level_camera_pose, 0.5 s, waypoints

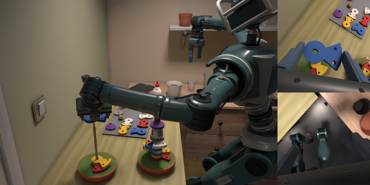R 328 351 1380, 0 100 0, 59 0 81, 110. L -161 406 771, -14 74 66, 98 1 20, 76. Base. Camera 649, 0 38 93, 100 1 0
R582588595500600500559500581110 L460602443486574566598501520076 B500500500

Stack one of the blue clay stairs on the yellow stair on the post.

L463630441487574566598500519067
